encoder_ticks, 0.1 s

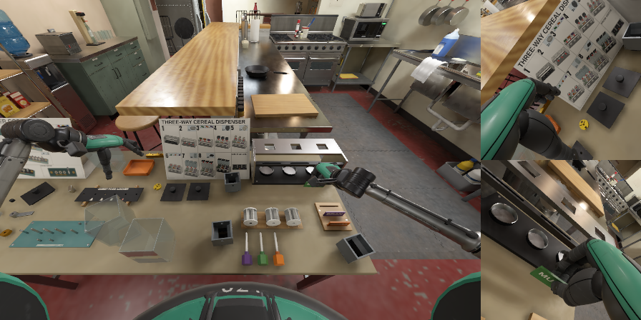R joints 11 64 -35 113 20 -49 53, 468 -301 940, 14 -5 -99, 99 -1 14, 0, tips 15 39 124, 24 54 125, 6 53 125, -10 42 56, -22 42 52. L joints 6 50 12 106 65 -79 -19, 454 385 1065, 1 1 -100, -90 43 0, 96, tips 15 12 123, 21 -106 124, 4 -106 125, -13 -107 122, -28 -104 102. Torso joints 397. Base. Head 0 45. Camera 87 0 1458, 70 0 -71, 0 -100 0
2171,2778,1655,3338,2280,1486,2646,0,15,39,124,24,54,125,6,53,125,-10,42,56,-22,42,52,2112,2612,2186,3258,2783,1147,1830,96,15,12,123,21,-106,124,4,-106,125,-13,-107,122,-28,-104,102,397,0,0,2048,2047,2559

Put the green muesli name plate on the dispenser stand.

2212,2688,1636,3363,2180,1405,2655,0,16,49,121,23,50,123,5,48,123,-11,42,56,-21,41,52,2112,2612,2186,3258,2784,1147,1829,96,15,12,123,21,-106,124,4,-106,125,-13,-107,122,-28,-104,102,397,0,0,2048,2046,2558
